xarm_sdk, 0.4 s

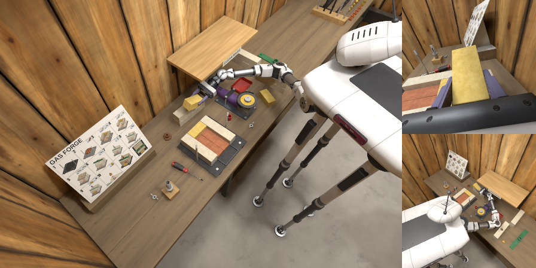R 659 451 176, -24 95 -21, 96 26 8, 56. Base. Camera -152 871 1252, 47 -26 -85, -50 -86 -1
arm.set_servo_cartesian([659.1, 451.3, 176.0, 158.2, -77.2, 126.6])
arm.set_gripper_position(431)
base.move(0.0, 0.0, 0.0)

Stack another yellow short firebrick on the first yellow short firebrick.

arm.set_servo_cartesian([574.9, 487.8, 152.6, 169.7, -66.9, 117.5])
arm.set_gripper_position(330)
base.move(0.0, -0.2, 0.0)
